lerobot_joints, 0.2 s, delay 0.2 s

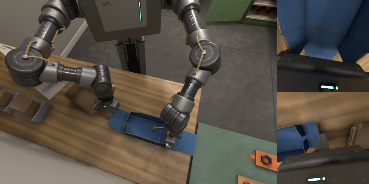R joints 98 13 -119 113 -70 -15 33, 484 -148 80, 22 -11 -97, -42 -91 1, 0. L joints 85 7 -115 56 -66 9 -153, 622 150 15, 0 0 -100, -91 42 0, 110. Torso joints 809. Base. Camera 789 32 843, -48 -2 -88, 11 99 -8
{"right_j1.pos": 97.6, "right_j2.pos": 13.2, "right_j3.pos": -119.2, "right_j4.pos": 112.8, "right_j5.pos": -69.8, "right_j6.pos": -15.0, "right_j7.pos": 33.1, "right_grip.pos": 0, "left_j1.pos": 84.8, "left_j2.pos": 7.0, "left_j3.pos": -114.8, "left_j4.pos": 55.6, "left_j5.pos": -66.0, "left_j6.pos": 9.4, "left_j7.pos": -153.2, "left_grip.pos": 100, "t1.pos": 809.1, "forward.pos": 0.0, "left.pos": 0.0, "turn_left.pos": 0.0}

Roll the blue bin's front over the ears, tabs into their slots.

{"right_j1.pos": 90.3, "right_j2.pos": 16.8, "right_j3.pos": -121.2, "right_j4.pos": 111.6, "right_j5.pos": -67.4, "right_j6.pos": -22.8, "right_j7.pos": 28.9, "right_grip.pos": 0, "left_j1.pos": 83.7, "left_j2.pos": 6.6, "left_j3.pos": -115.3, "left_j4.pos": 54.2, "left_j5.pos": -65.1, "left_j6.pos": 9.7, "left_j7.pos": -154.0, "left_grip.pos": 100, "t1.pos": 812.0, "forward.pos": 0.0, "left.pos": 0.0, "turn_left.pos": 0.0}
